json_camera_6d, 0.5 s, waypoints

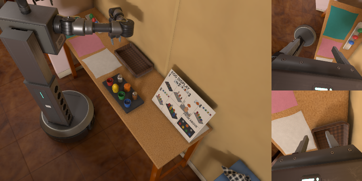R -165 -410 1960, -1 58 82, 85 -43 31, 58. L -729 -674 1862, -1 57 82, 83 -45 33, 110. Camera 1486, 1 -58 -82
{"right": {"position": [-0.165, -0.410, 1.960], "rotation": [-0.534, -0.694, 0.483, 0.846, -0.431, 0.314], "gripper": 0.058}, "left": {"position": [-0.729, -0.674, 1.862], "rotation": [-0.559, -0.682, 0.472, 0.829, -0.454, 0.326], "gripper": 0.110}}

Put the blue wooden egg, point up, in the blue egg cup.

{"right": {"position": [-0.247, -0.525, 2.049], "rotation": [-0.534, -0.693, 0.484, 0.845, -0.434, 0.312], "gripper": 0.058}, "left": {"position": [-0.729, -0.675, 1.862], "rotation": [-0.560, -0.680, 0.472, 0.828, -0.455, 0.327], "gripper": 0.110}}
